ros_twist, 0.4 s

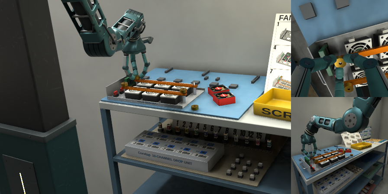R 546 133 951, 0 1 -100, -71 -71 -1, 21, tips 0 -16 151, 16 9 153, -18 11 153. Base. Camera -742 -813 1444, 76 54 -35, 54 -83 -11

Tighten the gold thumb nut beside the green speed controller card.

twist: {linear: {x: 0.000, y: -0.001, z: 0.000}, angular: {x: 0.00, y: 0.02, z: 0.00}}
gripper: {position: 0.032}
thumb: {thumb_x: 0.000, thumb_y: -0.025, thumb_z: 0.004}
index: {index_x: 0.020, index_y: 0.014, index_z: 0.000}
middle: {middle_x: -0.014, middle_y: 0.010, middle_z: 0.001}
cmd_vel: {linear: {x: 0.000, y: 0.000}, angular: {z: 0.000}}
